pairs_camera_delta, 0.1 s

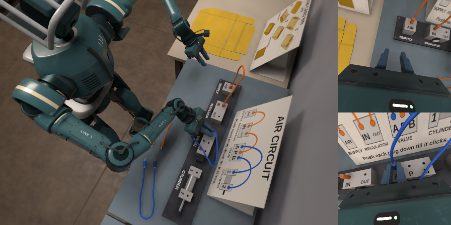R 183 88 961, 75 54 38, -41 83 -37, 12. L 177 -254 1075, 60 56 57, -42 83 -37, 32. Base. Camera 1836, -5 -44 -90

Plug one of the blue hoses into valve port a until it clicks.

R: position x=+0 y=+10 z=+18 rotation rx=+0.4 ry=-1.4 rz=+0.9 grip=-12 | L: position x=+2 y=+1 z=+1 rotation rx=+0.1 ry=-0.2 rz=+0.1 | base forward=+0 left=+0 turn_left=+0.0
